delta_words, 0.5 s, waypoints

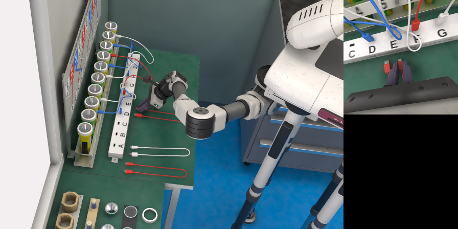R 48 1489 1332, -57 82 4, 7 0 100, 12. Base. Camera 2285, 9 75 66, 99 -12 0

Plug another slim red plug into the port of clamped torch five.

R right 16 up 11 near 2 tipaway 0 close 12 B500500500
